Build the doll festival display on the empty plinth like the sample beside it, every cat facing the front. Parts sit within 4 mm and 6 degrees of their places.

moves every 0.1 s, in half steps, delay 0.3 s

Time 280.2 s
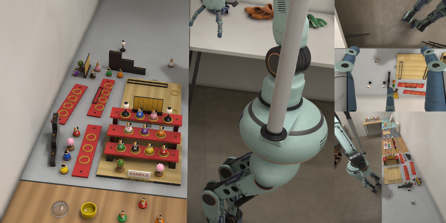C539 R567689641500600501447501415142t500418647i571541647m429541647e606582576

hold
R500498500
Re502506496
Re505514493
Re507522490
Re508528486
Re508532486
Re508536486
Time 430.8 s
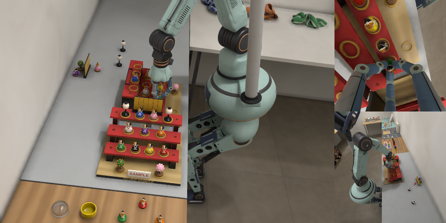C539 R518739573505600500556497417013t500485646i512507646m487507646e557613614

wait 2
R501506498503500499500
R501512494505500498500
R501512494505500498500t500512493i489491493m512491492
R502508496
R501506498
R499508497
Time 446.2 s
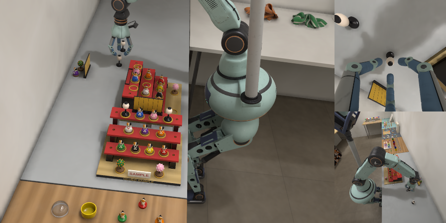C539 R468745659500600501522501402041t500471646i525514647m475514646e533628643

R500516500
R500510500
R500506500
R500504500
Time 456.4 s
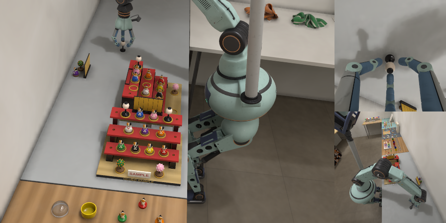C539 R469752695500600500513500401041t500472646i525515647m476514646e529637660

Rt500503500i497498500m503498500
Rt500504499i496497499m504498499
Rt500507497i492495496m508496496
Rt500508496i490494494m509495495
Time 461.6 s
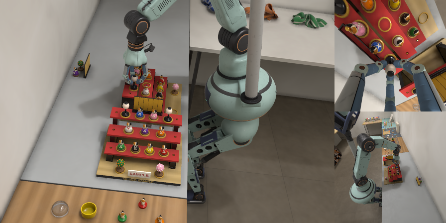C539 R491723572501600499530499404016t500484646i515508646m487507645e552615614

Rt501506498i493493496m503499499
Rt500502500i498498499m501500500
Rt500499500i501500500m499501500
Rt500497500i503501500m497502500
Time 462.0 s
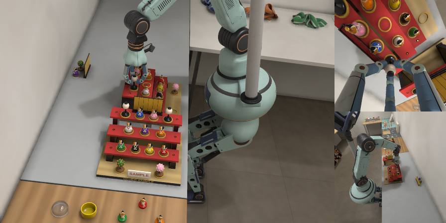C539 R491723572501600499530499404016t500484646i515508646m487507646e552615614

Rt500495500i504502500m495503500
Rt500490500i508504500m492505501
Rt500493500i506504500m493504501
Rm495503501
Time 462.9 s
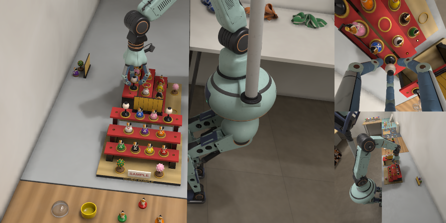C539 R491723572501600499530499404037t500473647i523514646m477513646e552615614

R497458501
R494446508500506500500
R475448528502524501500
R451464553502544501500
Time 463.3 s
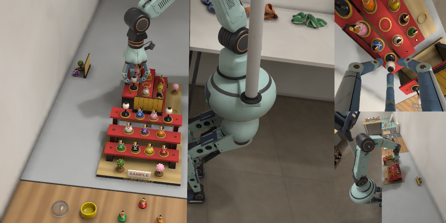C539 R490718572501600499530499404038t500473647i523514646m477513646e553614615

R432488571502560501500
R426510581504568502500
R421526586504572502500
R421534588503572503500
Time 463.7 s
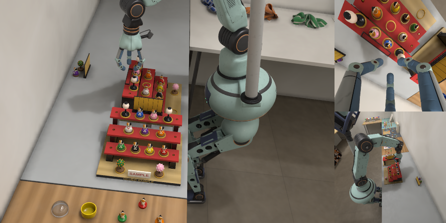C539 R481710582500600500500500400038t500473647i523514646m477513646e553614619

R421538588503572503500
R421538586505572504500
R421538586504572506500
R421538586502572505500
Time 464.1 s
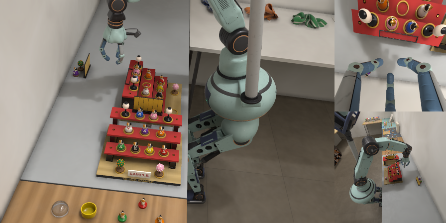C539 R464717602500600502448501415038t500473647i523514646m477513646e542620622

R419538587502572505500
R420538585504570506500
R426536579504566506500
R437536569502558505500
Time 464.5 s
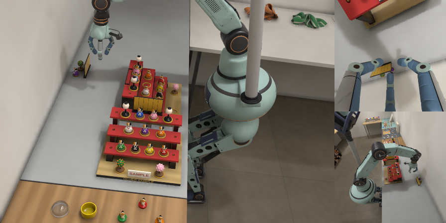C539 R447725621498600504411500454038t500473647i523514646m477513646e529631627

R454538550500544504500
R468540534500530504500
R481534518501516503500
R492528508501506503500
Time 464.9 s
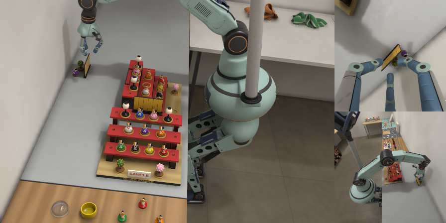C539 R434733636498600505400498496038t500473647i523514646m477513646e518645632

R497518501
R500510500
hold
hold
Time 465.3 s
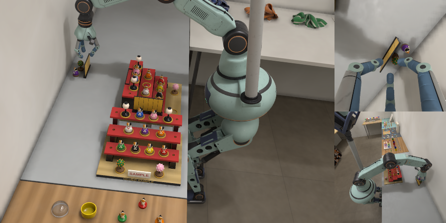C539 R431739639497600506400497503038t500473647i523514646m477513646e515649633

hold
R501508498500502500500
R501518498
R501530498
R501536498
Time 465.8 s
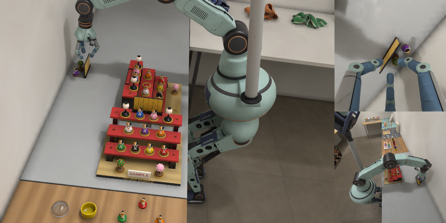C539 R431739639497600506400496503038t500473647i523514646m477513646e515649633

R500530500
R502522501
R502514501
R500510500
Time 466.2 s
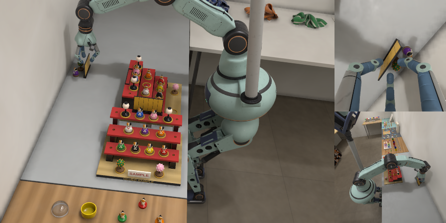C539 R431747638497600506400497504038t500473647i523514646m477513646e514652633

hold
R500502500
hold
hold
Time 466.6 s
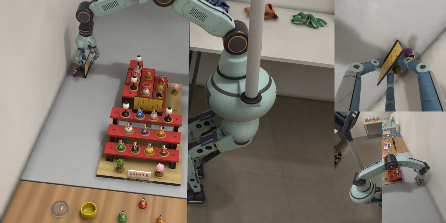C539 R431749638497600506400497504038t500473647i523514646m477513646e513653633

Rt500505500i496498500m504498500
hold
Rt500505500i496498500m504498500
Rt500505500i496497500m504498500
Rt500505500i496497500m504498500
Rt500505500i496497500m504498500
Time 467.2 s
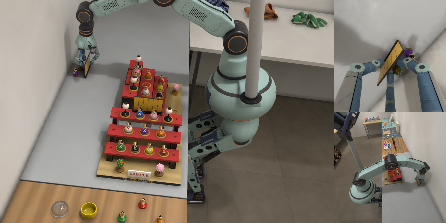C539 R431749638497600506400496504030t500478647i520512646m480512646e513653633

Rt500505500i496498500m504497500
Rt500505500i496498500m504497500
Rt500505500i496498500m504497500
Rt500505500i496498500m504498500
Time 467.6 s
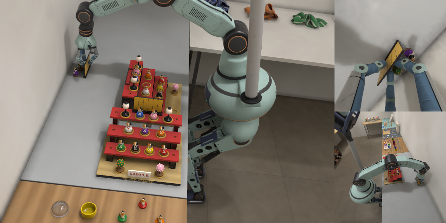C539 R431749638497600506400496504021t500483647i517509646m484510646e513653633

Rt500505500i496497500m504498500
Rt500500499i496497500m501500500
Ri495497500
Rt500500499i495496499
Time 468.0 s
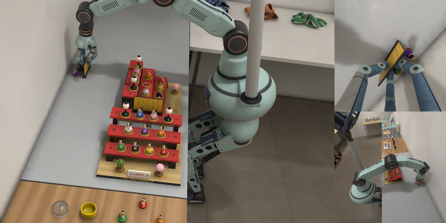C539 R431749638497600506400496504010t500489647i512507647m488507647e513653633

Rt500506498i496497497m505496497
Rt500513494i490493492m513492492
Rt500518491i484490488m519488488
Rt500517490i485488488
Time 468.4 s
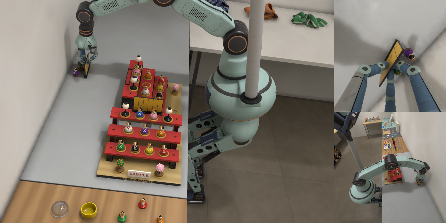C539 R431749638497600506400496504007t500488647i508505647m489507647e513653633

R500494500m513489491
R500484500
R500468500t500516491
R500452500
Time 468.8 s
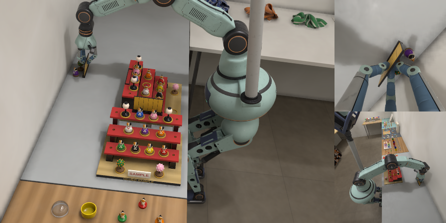C539 R431749638497600506400497504001t500491646i506505645m494506644e514653633

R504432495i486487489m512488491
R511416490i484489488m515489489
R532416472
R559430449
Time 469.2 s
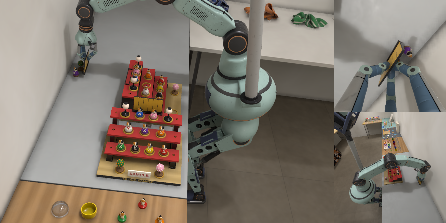C539 R431742638497600506400496504000t500491646i505505645m495505645e515650633

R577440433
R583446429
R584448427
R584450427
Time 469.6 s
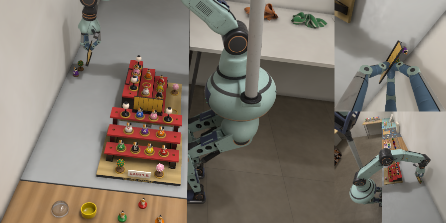C539 R440724630496600506400496504000t500491646i505505645m495505644e527633629

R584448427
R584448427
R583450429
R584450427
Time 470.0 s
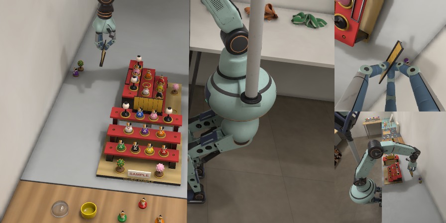C539 R459713614496600506400496504000t500491646i505505645m495505644e543619624

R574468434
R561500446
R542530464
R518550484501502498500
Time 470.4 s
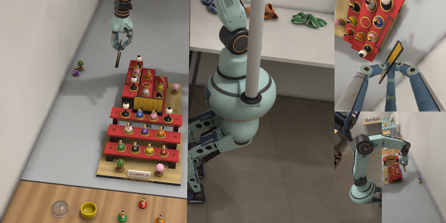C539 R477702599496600506400495504000t500491646i505505645m495505644e557611623

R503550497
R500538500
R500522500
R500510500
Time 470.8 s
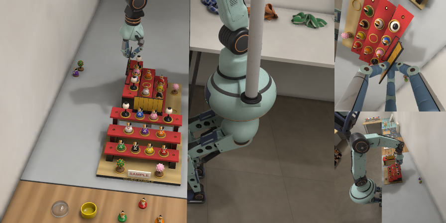C539 R484709592497600507400496505000t500491646i505505645m495505644e557611622

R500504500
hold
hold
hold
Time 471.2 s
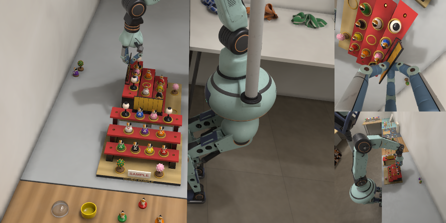C539 R484713592497600507400497505000t500491646i505505645m495505644e556612621

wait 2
R499502502499500497500
R497502501501502494500
R497502501504502491500
R498504499504502491500
R498504499501502492500
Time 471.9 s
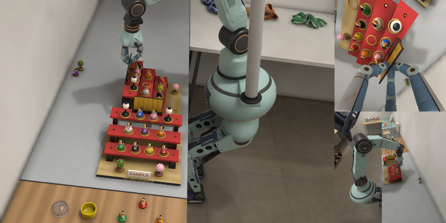C539 R484714592499600506400499505000t500491646i505505645m495505644e555612621

R498502499501502494500
R500502500502502496500
R500504500503502499500
R501506498
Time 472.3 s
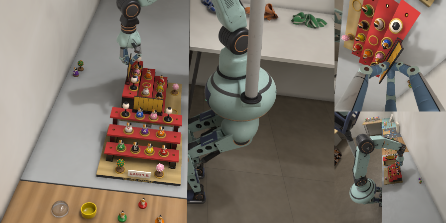C539 R483714592505600508400505507000t500491646i505505645m495505644e551614620

R501506498500500500500
R499506497498500499500
R499504497
R499502497496500500500
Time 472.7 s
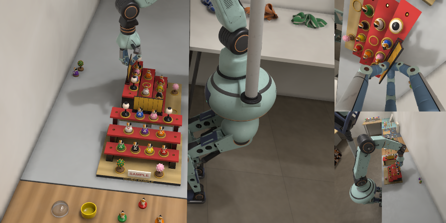C539 R484715592506599509400505508000t500491646i505505645m495505644e551615619

R501504503491500500500
R499506506491500500500
R499506506
R501506503497500501500
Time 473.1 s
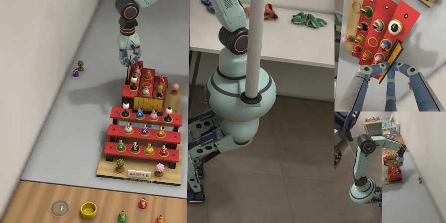C539 R483716592506600505400506508000t500491646i505505645m495505644e551615620

hold
hold
hold
R500500500
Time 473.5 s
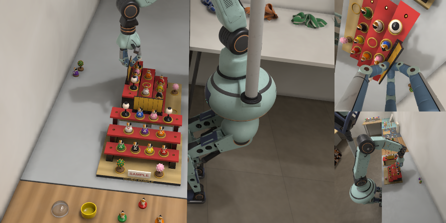C539 R484717592505600503400505507000t500491646i505505645m495505644e551614620

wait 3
Rt500510495i490493494m509493494
Rt500502499i498499499m502499499
Rt500498500i501501500m499501500
Rt500497500i504502500m496502500
Rt500492500i508503500m492503500
